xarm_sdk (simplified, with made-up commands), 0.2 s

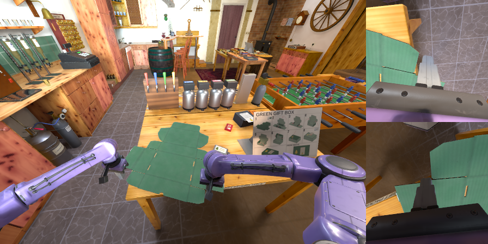R 363 -184 34, 1 0 -100, 35 94 1, 0. L 506 229 34, 0 0 -100, 35 94 0, 0. Base. Camera 134 -17 639, 77 -15 -63, -19 -98 0
right.set_servo_cartesian([363.2, -184.3, 33.9, 179.6, 0.3, 159.5])
right.set_gripper_position(0)
left.set_servo_cartesian([505.5, 229.2, 33.8, 179.8, -0.2, 159.8])
left.set_gripper_position(0)
base.move(0.0, 0.0, 0.0)

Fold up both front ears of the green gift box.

right.set_servo_cartesian([334.5, -178.8, 11.5, 179.7, -0.2, 154.5])
left.set_servo_cartesian([510.7, 225.0, 14.5, 179.9, -0.2, 154.4])
base.move(-0.1, 0.0, 0.0)
